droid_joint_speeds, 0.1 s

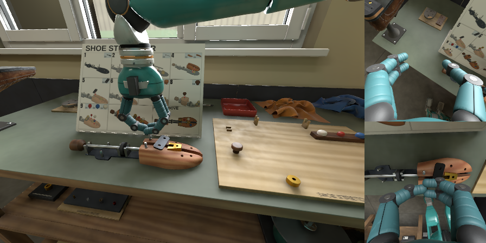R joints 96 24 -77 76 -95 84 -8, 490 36 77, -1 -1 -100, -19 -98 1, 0, tips 0 -6 129, 12 3 130, -12 3 130. L joints 60 87 -31 126 -117 84 -21, 507 349 259, 60 16 -79, 26 -97 0, 69, tips 0 44 145, 12 -43 147, -12 -43 147. Torso joints 459. Base. Head -7 28. Camera 197 -11 253, 88 -11 -46, -12 -99 0

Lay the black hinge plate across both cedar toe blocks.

[-0.03, 0.22, 0.02, 0.32, -0.04, -0.11, -0.78, 1.00, 0.000, 0.000, 0.000, 0.000, 0.000, 0.000, 0.000, 0.000, 0.000, 0.00, 0.00, 0.00, 0.00, 0.00, 0.00, 0.00, 0.45, 0.000, 0.000, 0.000, 0.000, 0.000, 0.000, 0.000, 0.000, 0.000, 0.000, 0.000, 0.000, 0.00, 0.00, 0.00]
